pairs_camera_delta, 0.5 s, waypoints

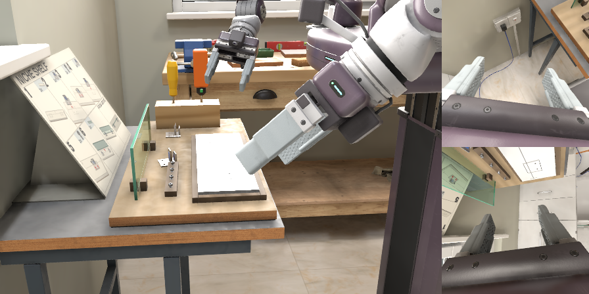R 10 -152 984, -29 83 -47, 96 24 -16, 70. L 56 7 487, -69 60 42, 48 -7 88, 94. Base. Camera 1190, -1 -94 -34

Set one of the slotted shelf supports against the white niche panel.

R: position x=-57 y=+60 z=+2 rotation rx=+33.0 ry=-6.3 rz=-0.8 grip=-36 | L: position x=+0 y=+0 z=+0 rotation rx=+0.1 ry=+0.0 rz=+0.0 | base forward=+0 left=+0 turn_left=+0.0
